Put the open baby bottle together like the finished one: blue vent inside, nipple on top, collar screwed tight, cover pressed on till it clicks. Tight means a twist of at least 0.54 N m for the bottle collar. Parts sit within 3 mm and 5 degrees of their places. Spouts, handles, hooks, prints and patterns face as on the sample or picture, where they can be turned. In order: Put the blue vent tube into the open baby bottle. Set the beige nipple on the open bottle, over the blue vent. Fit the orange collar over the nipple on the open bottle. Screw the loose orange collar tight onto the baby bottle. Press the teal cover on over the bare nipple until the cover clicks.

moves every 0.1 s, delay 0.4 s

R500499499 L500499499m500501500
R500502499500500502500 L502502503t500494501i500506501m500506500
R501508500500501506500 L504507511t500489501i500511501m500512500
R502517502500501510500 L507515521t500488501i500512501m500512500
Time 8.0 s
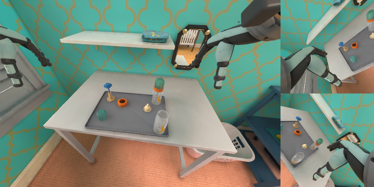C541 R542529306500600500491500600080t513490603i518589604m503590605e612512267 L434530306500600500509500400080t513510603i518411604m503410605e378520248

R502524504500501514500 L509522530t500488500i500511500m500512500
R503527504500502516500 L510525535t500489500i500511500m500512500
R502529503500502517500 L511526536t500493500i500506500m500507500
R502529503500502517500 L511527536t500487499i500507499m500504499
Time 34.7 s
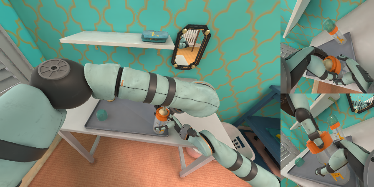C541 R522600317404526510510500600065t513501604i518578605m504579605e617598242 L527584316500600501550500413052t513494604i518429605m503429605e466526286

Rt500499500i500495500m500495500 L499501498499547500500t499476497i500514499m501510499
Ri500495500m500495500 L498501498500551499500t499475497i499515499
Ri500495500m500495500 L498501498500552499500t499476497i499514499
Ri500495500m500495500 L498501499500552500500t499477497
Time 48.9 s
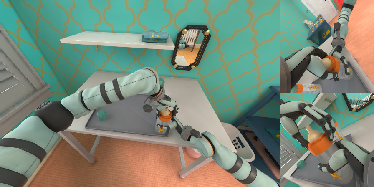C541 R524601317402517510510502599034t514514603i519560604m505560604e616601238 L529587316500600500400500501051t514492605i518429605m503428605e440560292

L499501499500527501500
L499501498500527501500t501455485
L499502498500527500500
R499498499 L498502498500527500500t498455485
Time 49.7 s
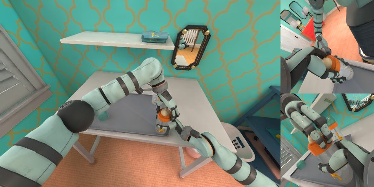C541 R524601317402517511511501599033t515514603i519560603m505560604e615602237 L529587316501600499430501572050t519492605i516429605m502429605e459556291

hold
Lt490455484
hold
Lt490455484
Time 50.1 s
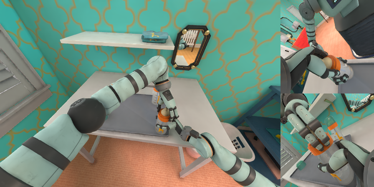C541 R523601318402517512512502599032t515514603i519559603m505559603e614603237 L529587316501600499443501582050t521492605i516429605m501430605e466553289

L499499498500503500500
Ri498478494 L498499498500508500500
L498500498500513500500t489455483m503516496
Ri498479495 L499500498500511500500
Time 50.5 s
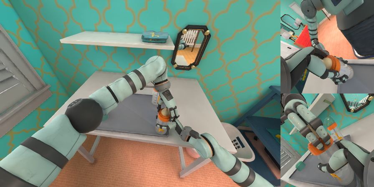C541 R524601318402517513513502599032t515514603i519559603m505559603e613604236 L529586316501600500440501580050t518492605i516429605m502429605e463554290

hold
R499499498 Lt488455483
hold
Lt490462489i501527495m502514497
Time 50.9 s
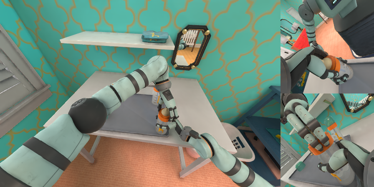C541 R524601318402517514514501599031t515514603i518559603m505557603e613605236 L529587316502600499449502586050t517492605i516429605m502429605e468552288

L498499498501502501500t495486498i501510499m501505499
L498499498501500501500t501500500i500499500m500500501
L498498498500499500500t500501500m500499500
L498498498500498500500t499502500i500499500m500499500
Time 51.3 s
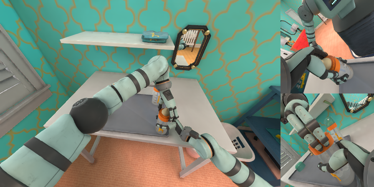C541 R524601318402517514514501599031t515514603i517560604m505557603e613605236 L529586316502600499449502586051t516492605i516428605m502428605e468552288

Lt499502500i500499500m500498500
Lt499505499i500496500m501496499
L499498498t497510499i501489500m502489499
Lt496509500
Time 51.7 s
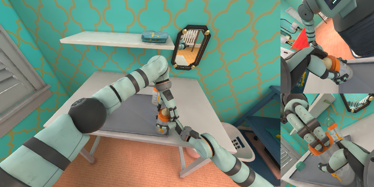C541 R523601317402517512513501599031t515514603i517559604m505557603e614604236 L529586316501600500446501584055t518494605i516426605m501426606e466553289

Lt497505500i501495500m501495500
L499497499t498501500i501501500m500501500
L499488499500496500500t499499500i501504500m500503500
Rt501529493i500482496m500491496 L499477498500492500500
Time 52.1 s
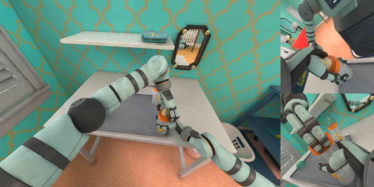C541 R523601317402517512512501599031t514514603i517559604m505557603e614603237 L529586316501600500446501584070t516501604i516417605m503419605e466553289

Rt500511499i500493499m500497499 L498464498500488500500
R500499499500500501500t500499500i500501500m500501500 L496456499500484500500
L488463501500482499500
Rt501500500i499501500m500501500 L478476503500482499500
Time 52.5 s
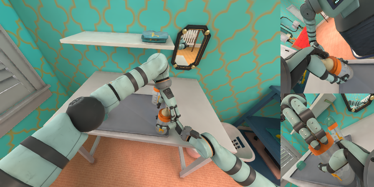C541 R523601317402517511512501599031t514514603i517560604m505557603e614603237 L529581316501600500441500581072t514503604i518418605m503418605e464551289

Rt500499500i499501500m500502500 L466494506499482500500
Rt500497500i500504500m500506500 L457508509499481500500
Rt499490501i500512501m499516501 L452516510499481500500
Rt498483501i500520501m499522501 L450518510500482500500
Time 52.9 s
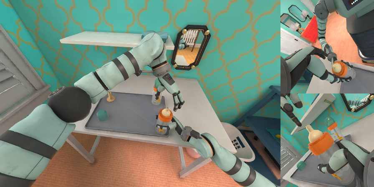C541 R524601317402516511512502599037t515511603i517563604m505559604e614603237 L524566317501600501422500563072t513503604i518419605m503419605e452545292

Rt498481499i500522499m499521501 L450518509500482500500
Ri500512499m499516500 L450518509499482501500
Rt500495499i501506499 L451519510499482501500
L451519510500481500500
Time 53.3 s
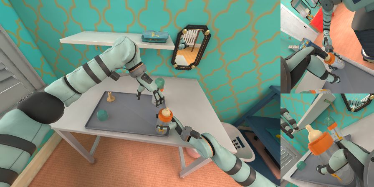C541 R524601317402516511512502599061t514501604i517575605m504574605e615603236 L504573322501600501407501538072t513503604i518419605m503419605e429553292

R499499499m500501500 L450519510500481500500
L450518510500482501500
L451518510500482501500
R501498499 L452519510500482500500
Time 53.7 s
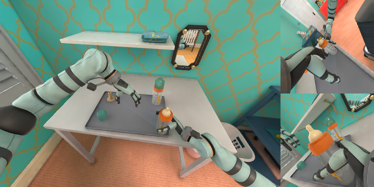C541 R524601317402516511512502599080t513489603i518589604m504590605e615603236 L482582326501600500400501509072t513503604i518419605m503419605e409561284

R506497498500500499500 L455521509500482500500
R513496498 L461522508500483501500
R519495497 L475521505500486501500
R523495497 L490519501500490500500
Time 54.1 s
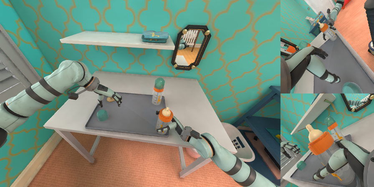C541 R524601317402516511512501599080t513489603i518589604m504590605e615602236 L460590331500600500402500481072t513503604i518419605m503419605e394565274

R525494497 L498511499500495500500
R524494497 L500503499
R521495497
R516496498
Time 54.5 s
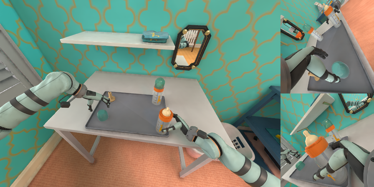C541 R531599316402517511512501599080t513489603i518589604m504590605e620597235 L449599334500600500408500462072t513503604i518419605m503419605e389568268

R509497498
hold
hold
hold
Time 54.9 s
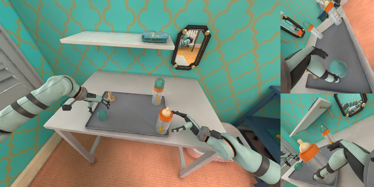C541 R541598316402517511512501599080t513489603i518589604m504590605e629582233 L449602334500600500409500459072t513503604i518419605m503419605e388570267

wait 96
L500506499
L500513499
L500516499
L500516499t499495500i500504500m500503500
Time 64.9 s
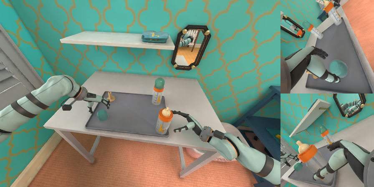C541 R542598315402517511512501599080t513489603i518589604m504590605e630581232 L449602334500600500409500459072t513503604i518419605m503419605e388570267

L500515499t499493500i500506500m500506500
L499514499i500506500
L499507499t500494500i500506500m500506500
L500501499t500494500i500506500m500505500
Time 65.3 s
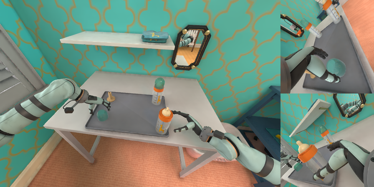C541 R542598315402517511512501599080t513489603i518589604m504590605e630581232 L449608334500600499409500459071t513503604i518419605m503419605e389574266

Lt500494500i500506500m500505500
Lt500499500i500501500m500505500
Lm500505500
Lt500496500i500503500m501500500
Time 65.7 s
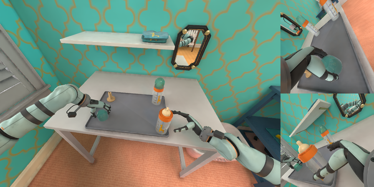C541 R542597315402517511512501599080t513489603i518589604m504590605e630581232 L449613334500600500409500459057t513495604i518426605m503426605e389576265

Lt500490500i500505500
Lt501486500i500508500m500501500
Lm500503500
Li500509500m500505500
hold
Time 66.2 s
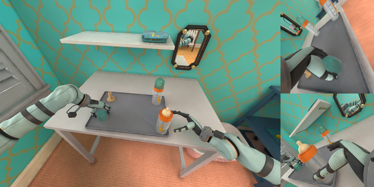C541 R542598315402517511512501599080t513489603i518589604m504590605e630581232 L449613334500600500409500459053t513495604i518428605m503430605e389576265

L500495499
L500485499
L505475498
L515466495
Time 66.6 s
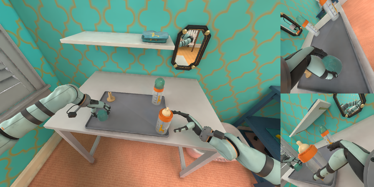C541 R542598315402517511512501599080t513489603i518589604m504590605e629581232 L449613334500600500409500459050t512492605i518429605m504430605e389576265

L525462493
L533463492
L536464491500500500500
L537464491
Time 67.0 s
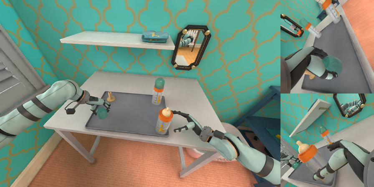C541 R542597315402517511512501599080t513489603i518589604m504590605e630581232 L452603334500600500409500459049t513492605i518430605m504430605e389571267

L536464491
L536464490
L536464491
L536464491
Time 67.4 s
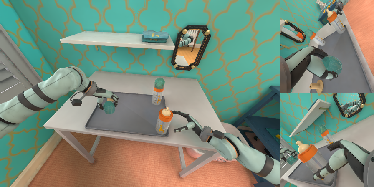C541 R542598315402517511512501599080t513489603i518589604m504590605e629581232 L467587330499600500409499459049t513492605i518430605m504430605e394562275

L537464490
L537465490
L538468490
L542474490
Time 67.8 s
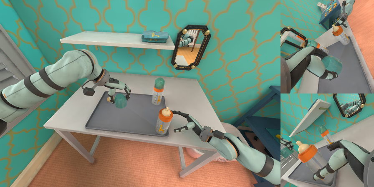C541 R542598315402517511512501599080t513489603i518589604m504590605e629581232 L484572327499600500409499459049t513492605i518430605m504430605e403552283

L545484489
L547496488
L546506488
L542514489
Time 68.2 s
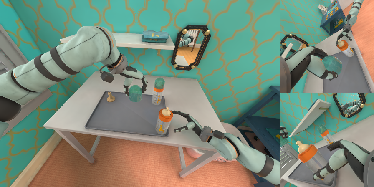C541 R542598315402517511512501599080t513489603i518589604m504590605e629581232 L499560323499600499409499459049t513492605i518430605m504430605e413543287

L536517490
L526514493
L516510495
L507504497
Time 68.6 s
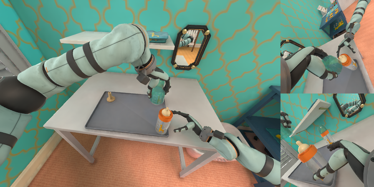C541 R542598315402517511512501599080t513489603i518589604m504590605e629581232 L522561318499600499409499459049t513492605i518430605m504430605e433539292

L500500498
hold
Lt502489499
hold
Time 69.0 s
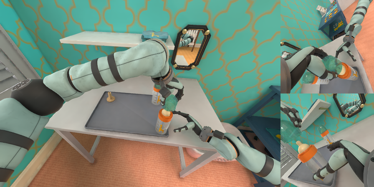C541 R542598315402517511512501599080t513489603i518589604m504590605e629581232 L531566316500600500409499459049t513492605i518430605m504430605e440541293

hold
hold
hold
hold
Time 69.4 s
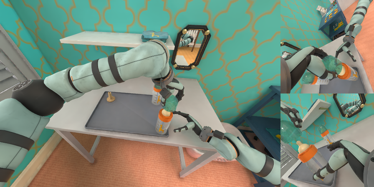C541 R542598315402517511512501599080t513489603i518589604m504590605e629581232 L530566316500600500409500459049t513492605i518430605m504430605e440541293

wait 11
Lt500489499
hold
hold
hold
hold
hold
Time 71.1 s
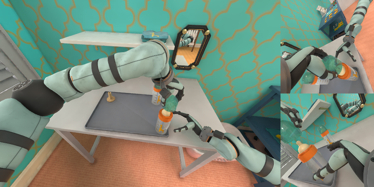C541 R542598315402517511512501599080t513489603i518589604m504590605e629581232 L530566316500600500409500459049t513491605i518430605m504430605e440541293

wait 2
L498506499t500487499i499509499
L497514500t500483498i499512499m500505499
L497517500t501482498
L498517499t501481498i500513499m500507499
L498513499
L499509499t502480497
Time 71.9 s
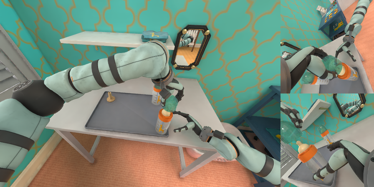C541 R542598315402517511512501599080t513489603i518589604m504590605e629581232 L530568316500600500409500459049t513491605i518430605m504430605e439544293

L499507498
L499506498
L499506499
L499507499
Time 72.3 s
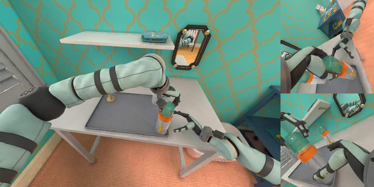C541 R542598315402517511512501599080t513489603i518589604m504590605e629581232 L530576316500600500409500459050t512492605i518429606m504430605e438548293

L499506499
hold
hold
L499503499t502475496i499516498
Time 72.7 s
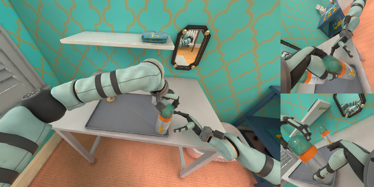C541 R542598316402517511512501599080t513489603i518589604m504590605e629581233 L530578316500600500409500459050t513493605i518429606m503430605e438550293

L499504499t503468493i499521496m500510498
L499506499t503467493i499522496m500511498
L499507499
L499509500
L499510500
hold
